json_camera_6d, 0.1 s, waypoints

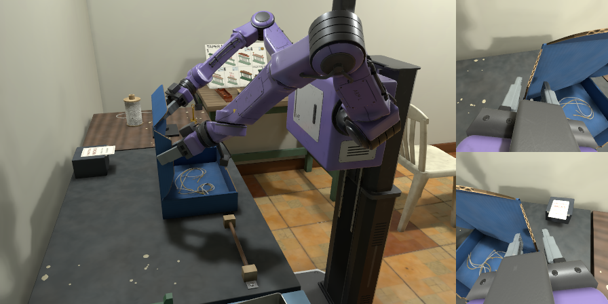R -242 -138 1294, -66 70 -28, -63 -32 70, 42. L -165 8 979, -83 38 41, 25 -41 88, 42. Base. Camera 626, 0 -91 -42
{"right": {"position": [-0.242, -0.138, 1.294], "rotation": [-0.403, -0.643, -0.652, -0.635, -0.317, 0.705], "gripper": 0.042}, "left": {"position": [-0.165, 0.008, 0.979], "rotation": [-0.500, -0.831, -0.244, 0.253, -0.409, 0.877], "gripper": 0.042}, "base": [0.000, 0.000, 0.000]}

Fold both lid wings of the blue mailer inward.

{"right": {"position": [-0.244, -0.144, 1.303], "rotation": [-0.403, -0.644, -0.650, -0.634, -0.315, 0.706], "gripper": 0.042}, "left": {"position": [-0.150, 0.010, 0.972], "rotation": [-0.500, -0.830, -0.245, 0.250, -0.410, 0.877], "gripper": 0.042}, "base": [0.000, 0.000, -0.001]}
